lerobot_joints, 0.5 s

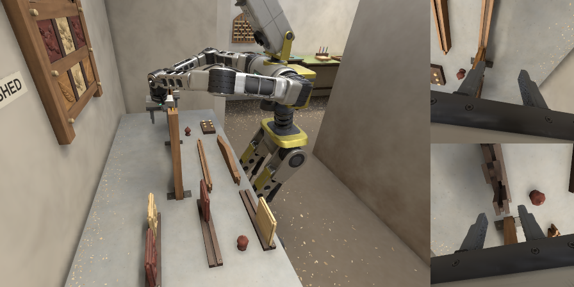R joints 92 53 -107 82 94 -75 -62, 499 -335 161, 0 0 -100, -100 0 0, 50. L joints 102 10 -109 63 117 -67 -42, 551 -3 253, 4 -27 -96, 100 3 4, 55. Torso joints 386. Base. Camera 509 930 695, -19 -83 -53, -98 21 3
{"right_j1.pos": 92.3, "right_j2.pos": 53.3, "right_j3.pos": -107.0, "right_j4.pos": 82.0, "right_j5.pos": 93.8, "right_j6.pos": -75.2, "right_j7.pos": -62.3, "right_grip.pos": 45, "left_j1.pos": 101.7, "left_j2.pos": 10.4, "left_j3.pos": -108.8, "left_j4.pos": 63.1, "left_j5.pos": 116.9, "left_j6.pos": -67.5, "left_j7.pos": -41.5, "left_grip.pos": 50, "t1.pos": 386.4, "forward.pos": 0.0, "left.pos": 0.0, "turn_left.pos": 0.0}

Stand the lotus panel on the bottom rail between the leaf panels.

{"right_j1.pos": 92.2, "right_j2.pos": 53.2, "right_j3.pos": -107.0, "right_j4.pos": 81.9, "right_j5.pos": 93.8, "right_j6.pos": -75.1, "right_j7.pos": -62.3, "right_grip.pos": 45, "left_j1.pos": 101.3, "left_j2.pos": 16.2, "left_j3.pos": -112.0, "left_j4.pos": 49.4, "left_j5.pos": 116.3, "left_j6.pos": -75.4, "left_j7.pos": -58.3, "left_grip.pos": 50, "t1.pos": 387.3, "forward.pos": -0.1, "left.pos": 0.0, "turn_left.pos": 0.0}
